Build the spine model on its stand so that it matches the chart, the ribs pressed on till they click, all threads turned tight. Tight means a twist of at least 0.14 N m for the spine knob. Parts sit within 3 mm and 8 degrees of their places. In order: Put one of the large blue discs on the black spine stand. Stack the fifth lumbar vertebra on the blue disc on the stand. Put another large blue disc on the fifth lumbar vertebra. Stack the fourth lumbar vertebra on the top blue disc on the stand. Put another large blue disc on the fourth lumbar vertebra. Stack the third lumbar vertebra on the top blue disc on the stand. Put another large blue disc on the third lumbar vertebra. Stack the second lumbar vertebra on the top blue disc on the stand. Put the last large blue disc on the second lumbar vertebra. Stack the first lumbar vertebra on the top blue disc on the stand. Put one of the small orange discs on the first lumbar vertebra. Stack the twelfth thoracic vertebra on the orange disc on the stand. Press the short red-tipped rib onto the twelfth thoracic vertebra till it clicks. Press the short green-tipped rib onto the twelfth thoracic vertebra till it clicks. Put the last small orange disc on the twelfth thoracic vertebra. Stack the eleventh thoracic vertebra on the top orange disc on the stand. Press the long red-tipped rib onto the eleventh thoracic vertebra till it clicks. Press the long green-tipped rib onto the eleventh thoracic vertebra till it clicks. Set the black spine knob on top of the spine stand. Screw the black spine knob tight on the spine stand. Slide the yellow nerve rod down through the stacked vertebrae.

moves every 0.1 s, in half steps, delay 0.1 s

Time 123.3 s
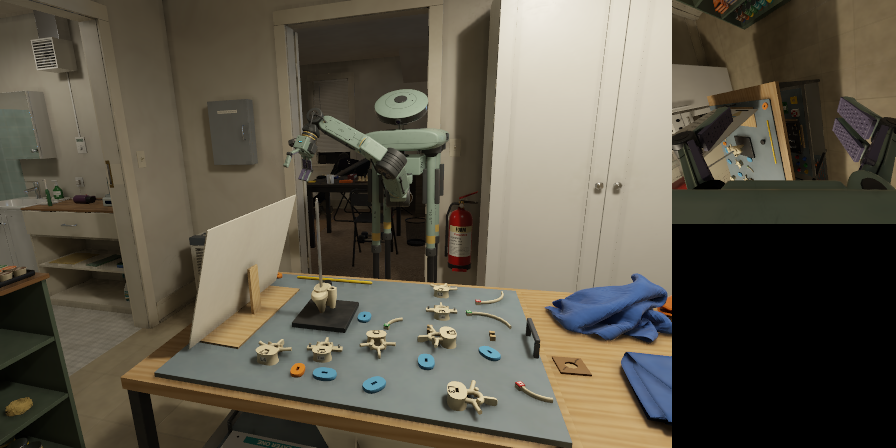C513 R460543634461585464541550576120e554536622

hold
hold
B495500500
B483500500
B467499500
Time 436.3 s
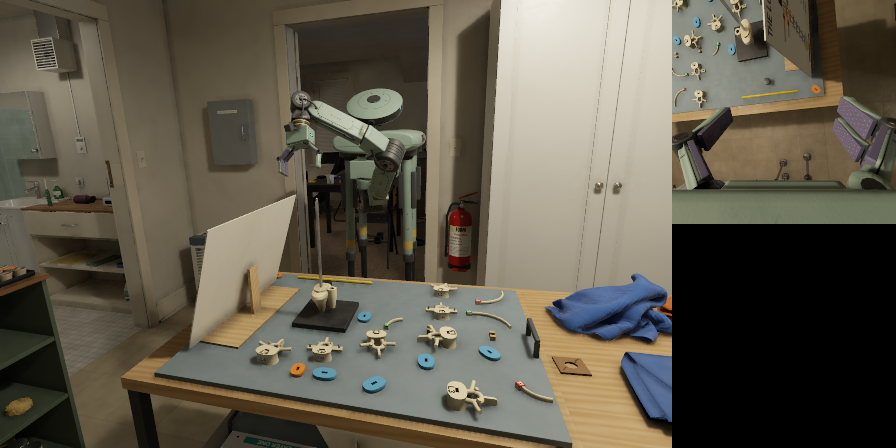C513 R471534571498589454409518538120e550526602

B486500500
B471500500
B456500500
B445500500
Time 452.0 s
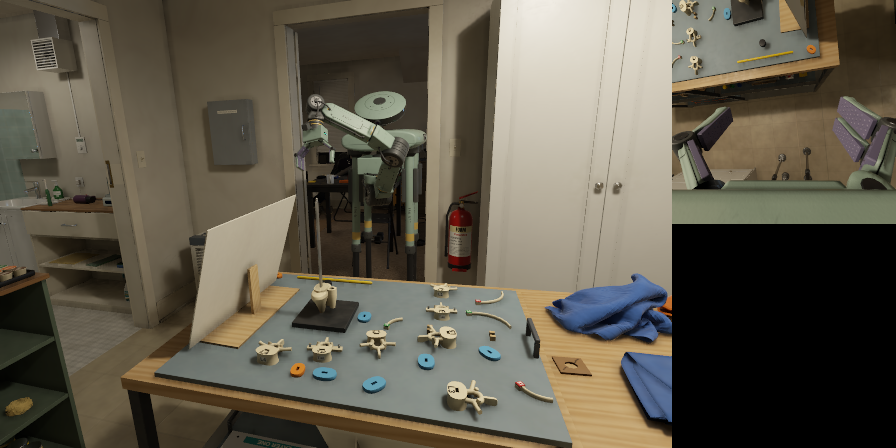C513 R482534609498589454409518538120e560526639

B540499500
B552499500
B559499500
B559500500
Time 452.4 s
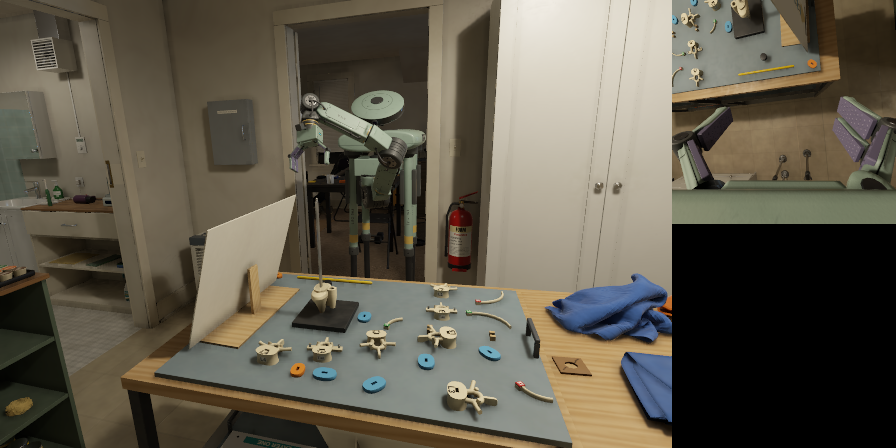C513 R476534590498589454409518538120e554526621

B553500500
B544500500
B530499500
B514499500
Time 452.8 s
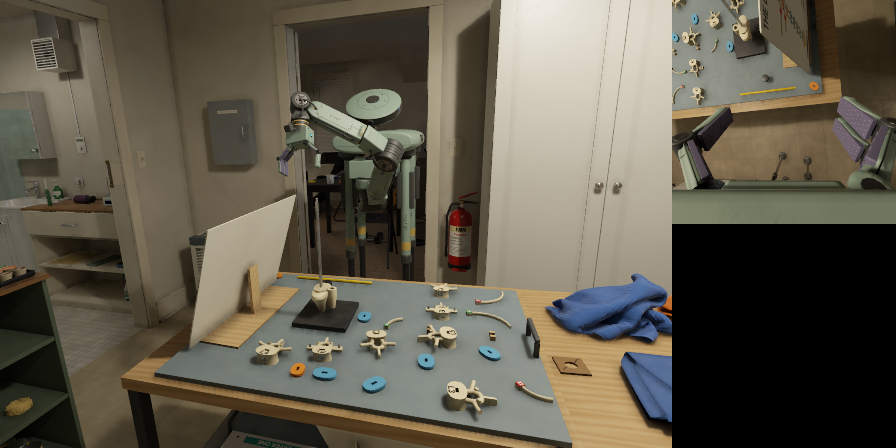C513 R470535572498589455409518538120e548526603

hold
hold
hold
hold
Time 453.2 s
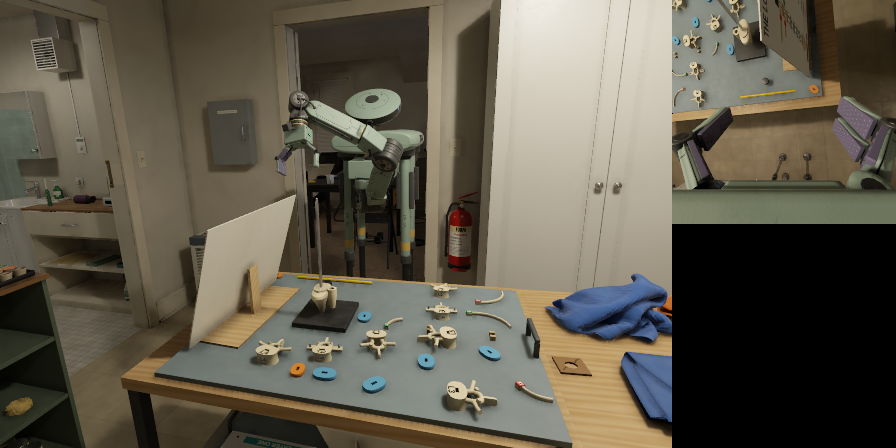C513 R470534572498589454409518538120e548526602

hold
hold
B499500500
B493500500
B479500500
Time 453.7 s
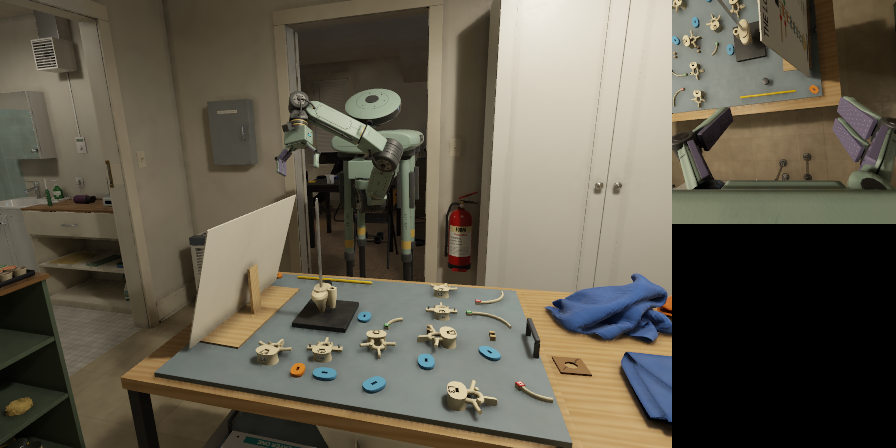C513 R470534572498589454409518538120e548526603

B463500500
B450500500
B442500500
B441500500
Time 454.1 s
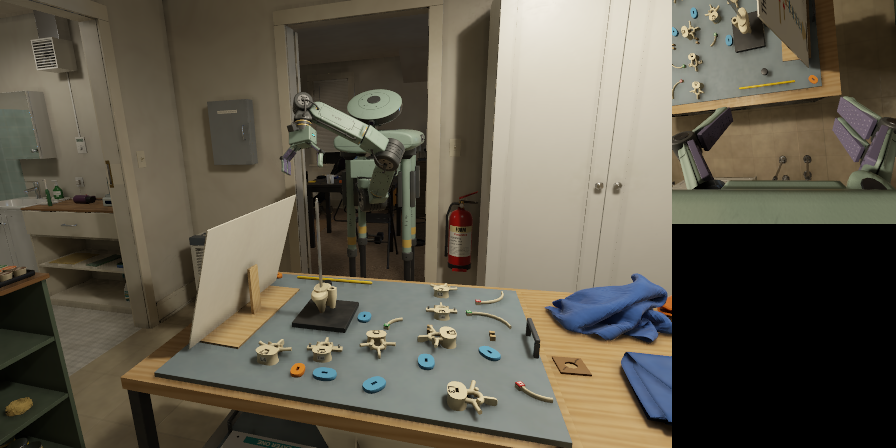C513 R474534584498589455409518538120e552526615

B445500500
B454500500
B467500500
B483500500
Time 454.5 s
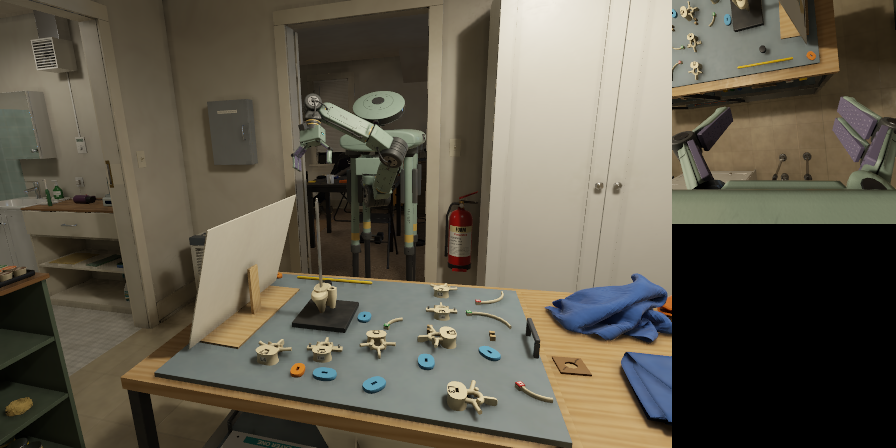C513 R481534608498589454409518538120e560526640

hold
hold
hold
hold
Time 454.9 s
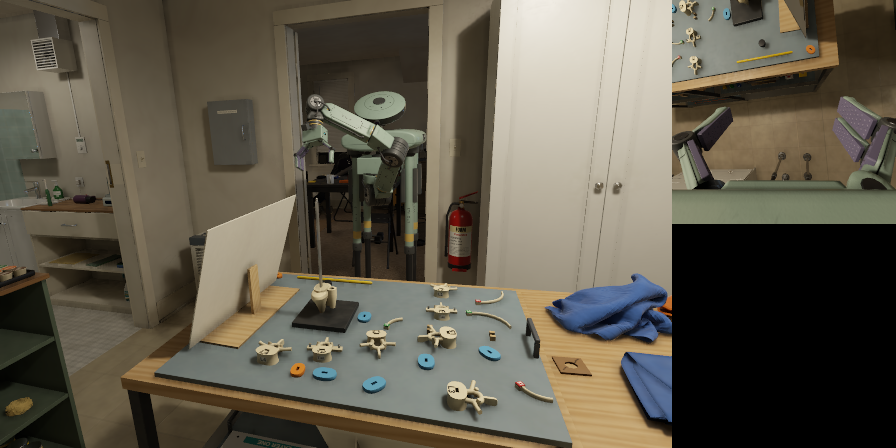C513 R482534610498589454409518538120e560526641

hold
hold
hold
B506500500
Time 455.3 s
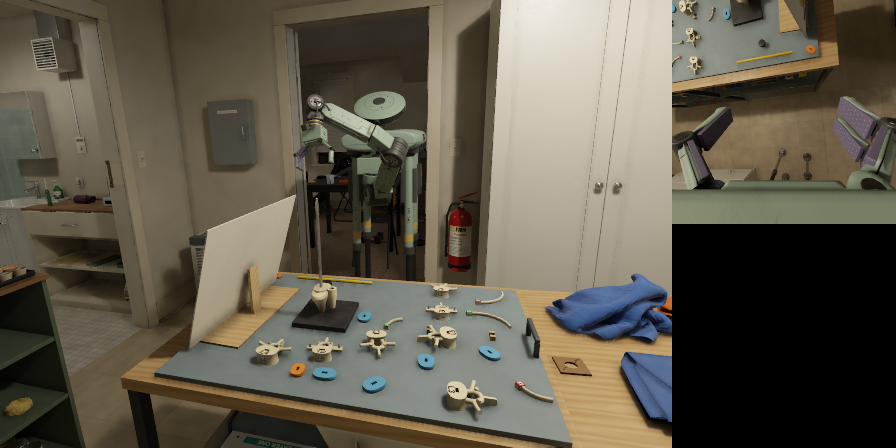C513 R482534610498589454409518538120e560526641

B518500500
B534500500
B548500500
B557499500
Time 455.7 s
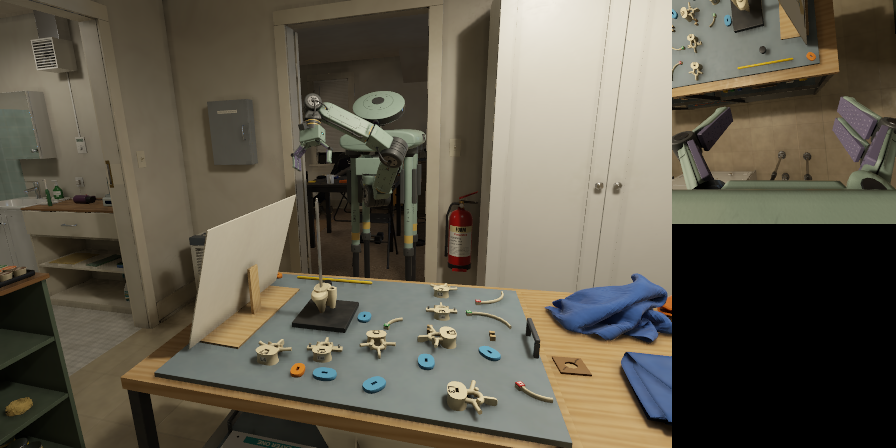C513 R478534599498589454409518538120e557526629

B560499500
B557500500
B548500500
B534500500
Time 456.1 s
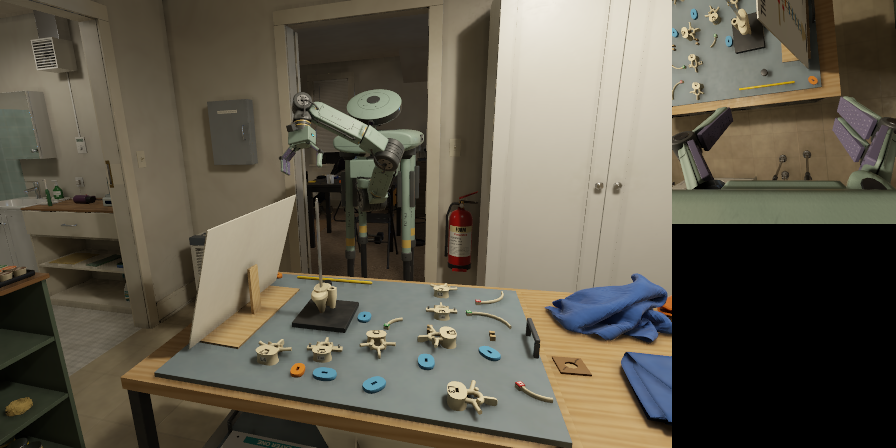C513 R471534576498589455409518538120e549526607

B518500500
hold
hold
hold
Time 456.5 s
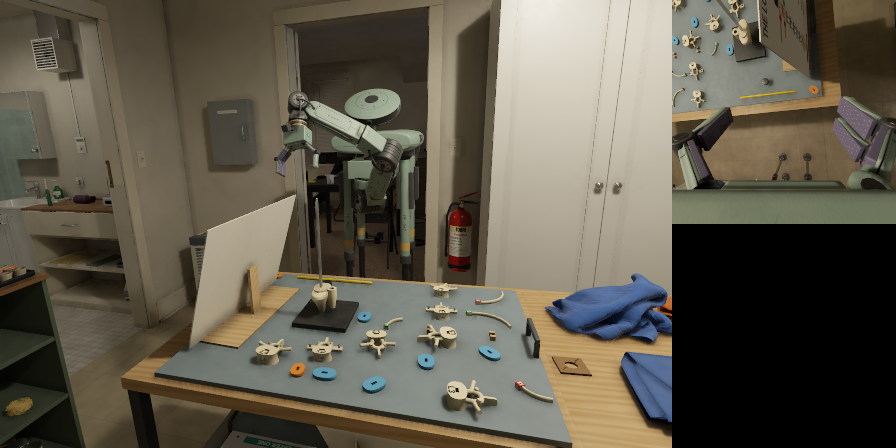C513 R469534572498589455409518538120e548526602

hold
hold
hold
hold
B499500500
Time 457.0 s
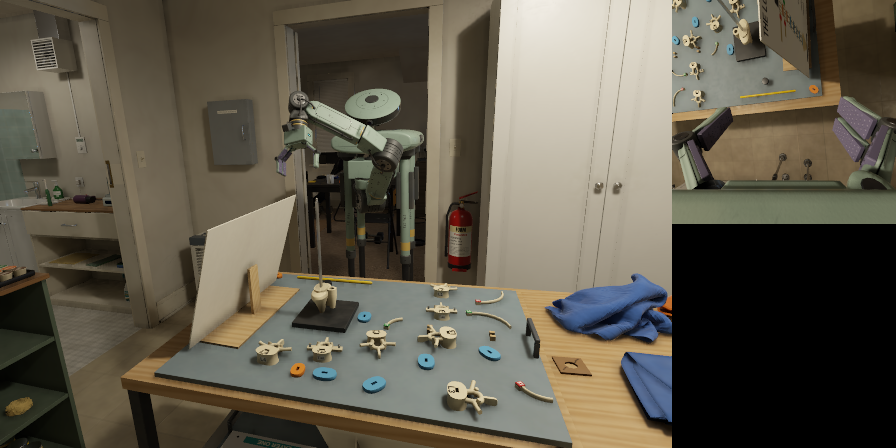C513 R470534572498589454409518538120e548526603

B490500500
B476500500
B459500500
B448500500
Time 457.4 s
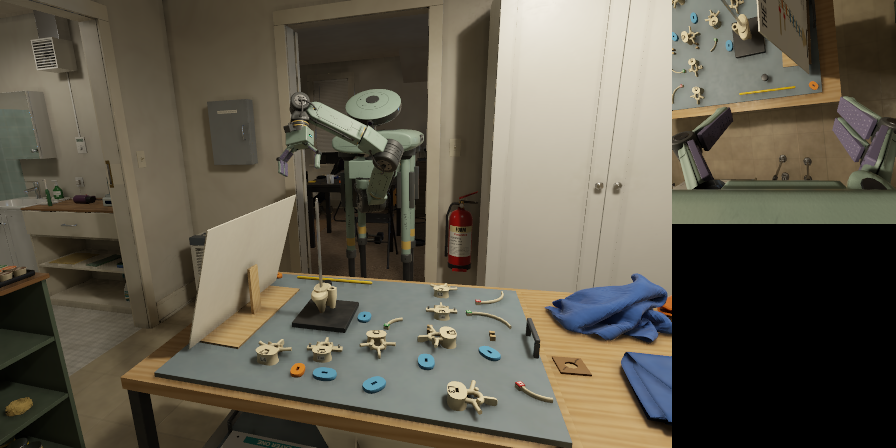C513 R471535577498589455409518538120e549527606

B441500499
B441500499
B447500499
B457500500
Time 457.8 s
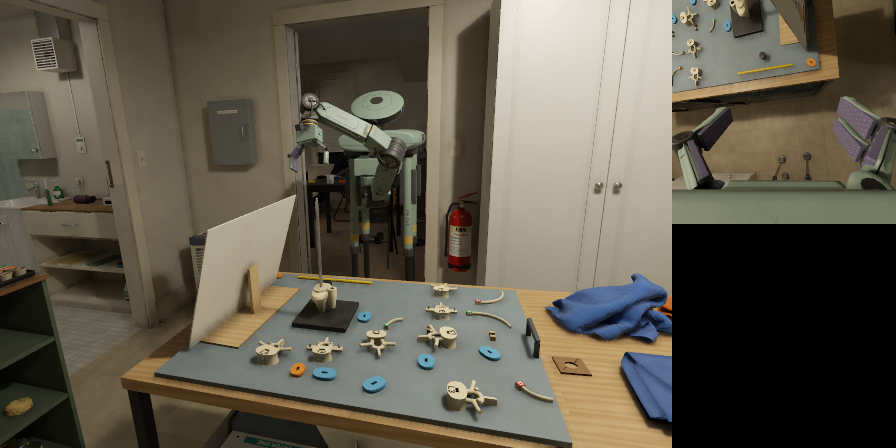C513 R479534604498589454409518538120e557526634

B472500500
hold
hold
hold
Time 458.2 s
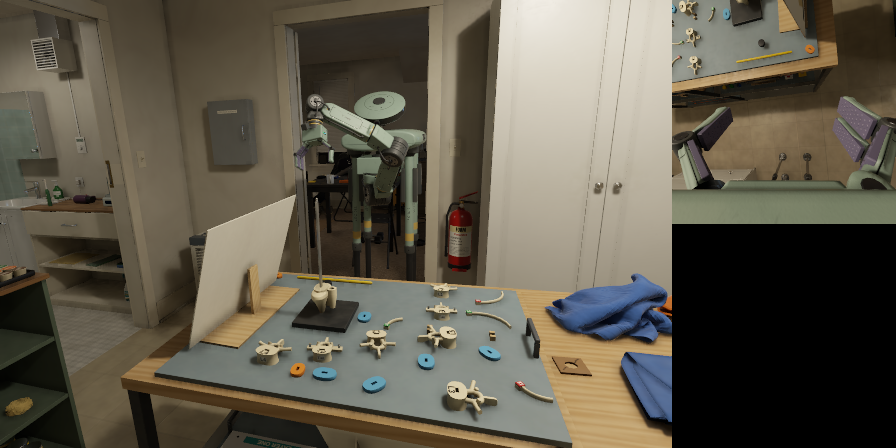C513 R481534611498589454409518538120e560526641

hold
hold
hold
hold
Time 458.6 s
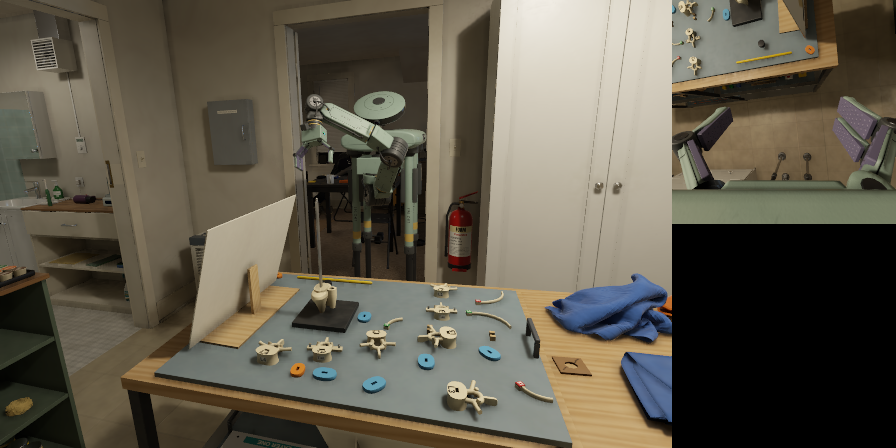C513 R481534610498589454409518538120e560526640

B501500500
B509500500
B522500500
B538500500
B551499501
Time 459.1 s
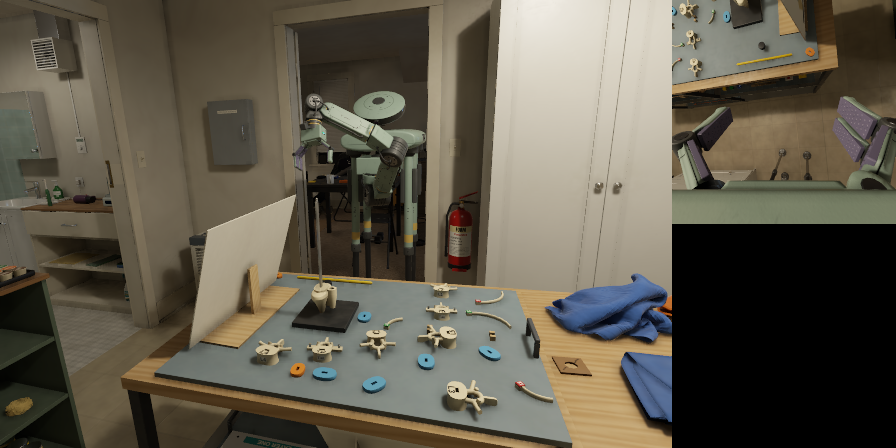C513 R480533607498589454409518538120e558526637

B558499501
B558499501
B554500500
B543500501
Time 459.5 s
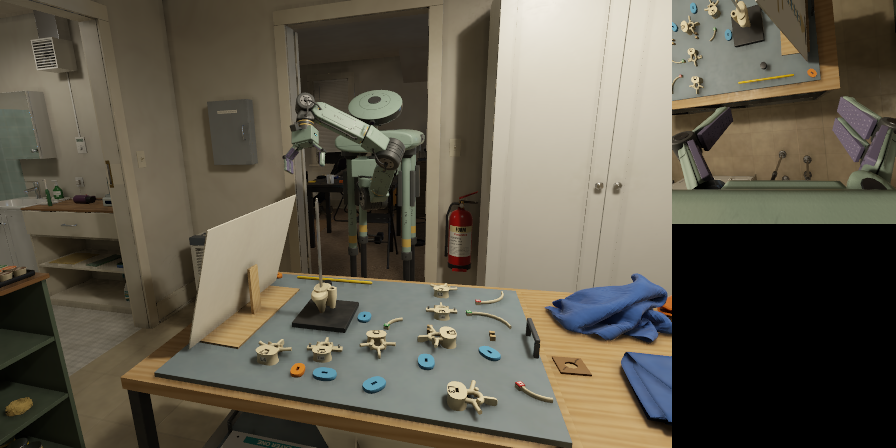C513 R472534582498589454409518538120e550526610

B529500501
B514499500
hold
hold
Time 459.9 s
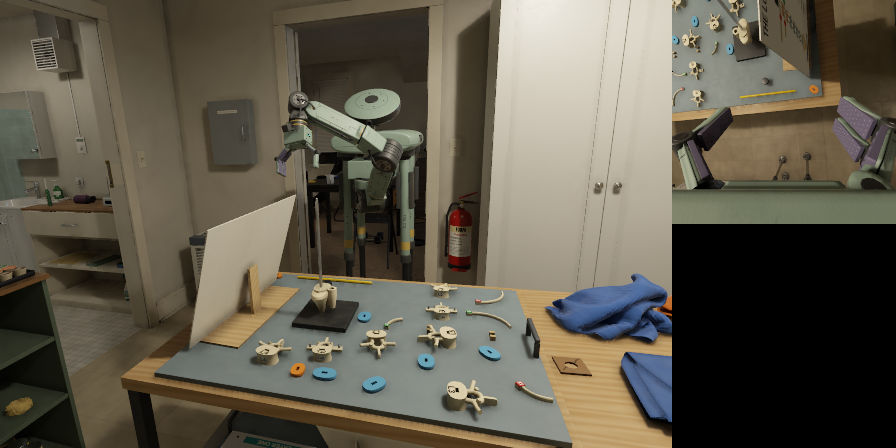C513 R469534571498589455409518538120e547526603

hold
hold
hold
hold
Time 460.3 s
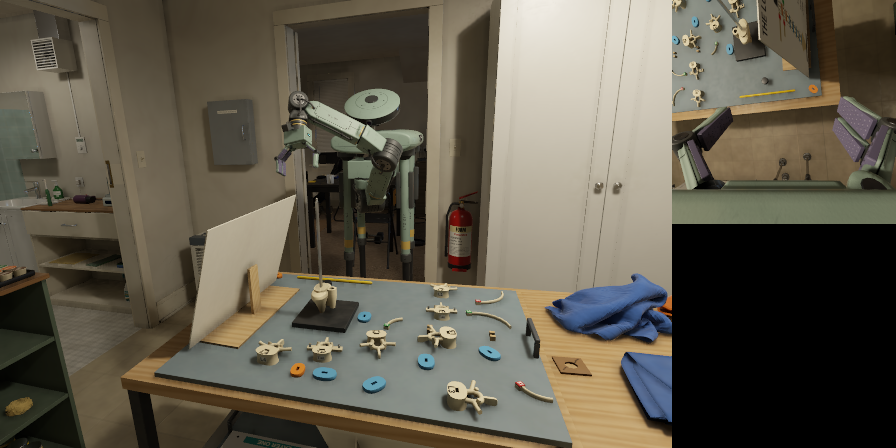C513 R469534572498589454409518538120e547526603

B499500500
B492500500
B479500500
B463500500
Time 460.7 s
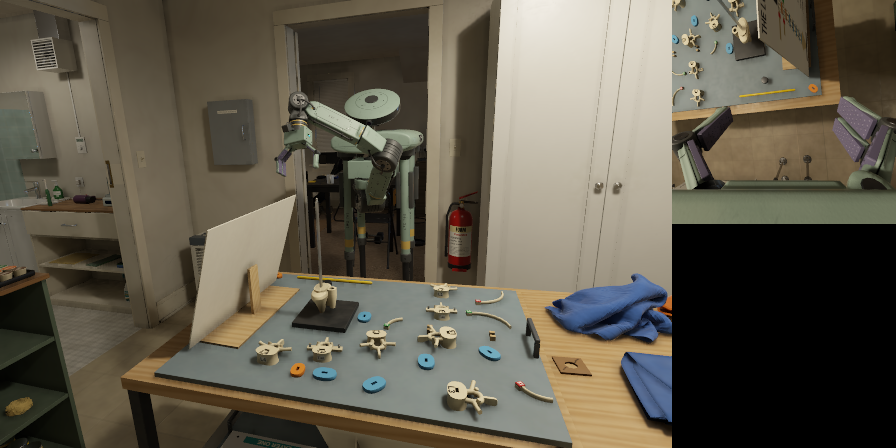C513 R470535575498589455409518538120e548526606

B450500500
B442500501
B440500501
B444500501
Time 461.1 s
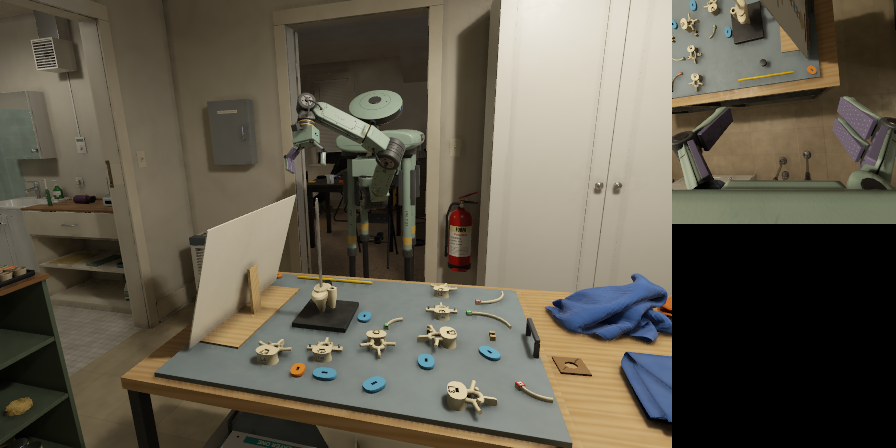C513 R476534594498589454409518538120e553526621

B454500500
B469500500
B485500500
hold
